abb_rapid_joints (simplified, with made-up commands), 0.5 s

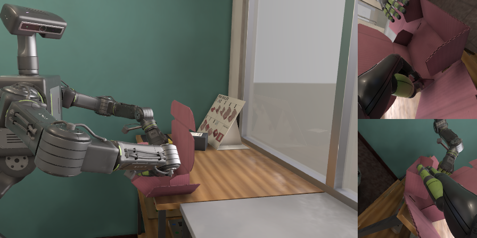R joints 73 62 -91 99 137 -52 -97, 422 -171 45, 14 34 -93, -24 92 30, 30, tips 56 104 75, 27 144 96, 4 153 102, -18 145 97, -40 123 85. L joints 65 48 -76 107 76 -47 -39, 490 103 48, 39 1 -92, -5 100 -1, 0, tips 17 -39 124, 19 -51 126, 6 -45 62, -10 -43 55, -22 -42 50. Torso joints 349. Base. Camera 303 -1099 444, 20 96 -17, 98 -20 2
T_ROB_R: MoveAbsJ [72.7,61.8,-90.8,98.8,136.7,-52.1,-96.5], v10, fine, tool0;
T_ROB_R: g_MoveTo 29.8;
T_ROB_R: Set_thumb [56.0,103.7,74.7];
T_ROB_R: Set_index [26.7,143.9,96.3];
T_ROB_R: Set_middle [4.4,153.1,101.9];
T_ROB_R: Set_ring [-17.8,144.6,97.4];
T_ROB_R: Set_little [-39.9,122.6,85.3];
T_ROB_L: MoveAbsJ [65.1,48.1,-75.7,107.5,75.7,-47.3,-38.6], v10, fine, tool0;
T_ROB_L: g_MoveTo 0.0;
T_ROB_L: Set_thumb [16.9,-39.2,124.0];
T_ROB_L: Set_index [19.2,-51.4,125.7];
T_ROB_L: Set_middle [6.5,-44.9,62.3];
T_ROB_L: Set_ring [-10.0,-43.3,55.5];
T_ROB_L: Set_little [-22.0,-42.0,50.5];
Set_torso [349.3];
Set_base [0.0,0.0,0.0];

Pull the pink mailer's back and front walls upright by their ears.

T_ROB_R: MoveAbsJ [70.6,58.8,-89.9,93.5,137.2,-53.3,-99.2], v50, fine, tool0;
T_ROB_R: g_MoveTo 29.4;
T_ROB_R: Set_thumb [55.3,103.3,75.4];
T_ROB_R: Set_index [26.8,143.8,96.3];
T_ROB_R: Set_middle [4.5,152.9,102.0];
T_ROB_R: Set_ring [-17.6,144.3,97.7];
T_ROB_R: Set_little [-39.9,122.7,85.2];
T_ROB_L: MoveAbsJ [64.9,48.0,-76.0,107.1,75.8,-47.3,-38.8], v10, fine, tool0;
T_ROB_L: Set_thumb [22.5,-57.2,117.0];
T_ROB_L: Set_index [19.5,-34.1,117.9];
T_ROB_L: Set_middle [6.5,-44.9,62.2];
T_ROB_L: Set_ring [-10.2,-43.6,55.3];
T_ROB_L: Set_little [-21.6,-42.0,50.4];
Set_base [0.0,0.1,0.0];
